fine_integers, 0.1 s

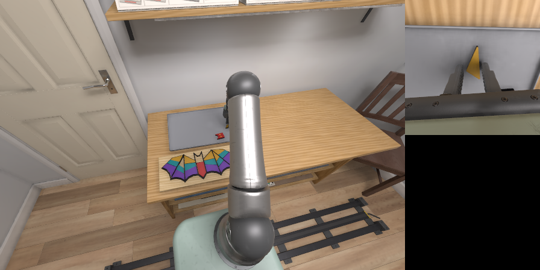R 622 -189 27, 0 0 -100, -100 -7 0, 31. Base. Head -14 50. Camera 7 132 726, 62 -15 -77, -23 -97 0
62160,-18864,2701,22930,-21463,15,3052,0,0,0,-2371,8761

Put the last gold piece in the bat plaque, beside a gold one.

62116,-18839,2387,22934,-21465,28,3052,-2,-14,0,-2379,8761
